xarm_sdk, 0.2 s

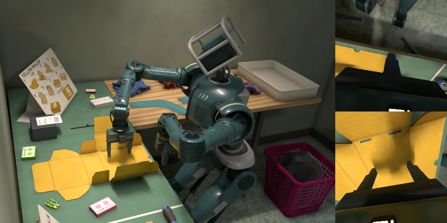R 464 7 40, 0 1 -100, -99 -12 0, 84. L 287 122 52, 0 0 -100, -14 99 0, 0. Base. Camera 691 1325 991, -28 -83 -48, -96 27 9
right.set_servo_cartesian([464.4, 6.6, 40.1, -179.8, 0.3, -82.9])
right.set_gripper_position(646)
left.set_servo_cartesian([286.8, 122.0, 52.3, 180.0, 0.2, -172.0])
left.set_gripper_position(0)
base.move(0.0, 0.0, 0.0)

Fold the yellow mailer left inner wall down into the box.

right.set_servo_cartesian([468.7, 5.3, 18.1, -179.8, 0.3, -82.9])
left.set_servo_cartesian([292.6, 123.9, 40.3, 180.0, 0.2, -172.5])
base.move(-0.1, 0.0, 0.0)
